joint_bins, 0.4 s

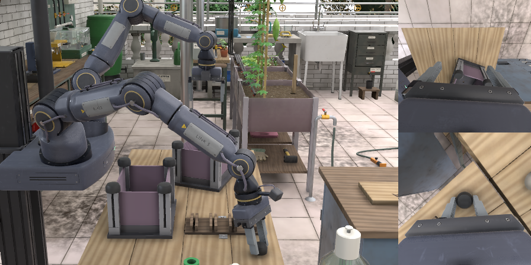R joints 24 65 -2 50 -26 44 25, 642 -476 20, 21 -15 -97, -59 -81 0, 40. L joints 9 30 14 85 -29 70 -82, 513 256 247, 0 0 -100, 99 -11 0, 110. Torso joints 581. Base. Camera 486 -1600 673, 0 96 -29, 100 0 0

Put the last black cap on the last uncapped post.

102 94 122 180 117 121 162 2 128 128 128 128 128 128 128 255 128 128 128 128
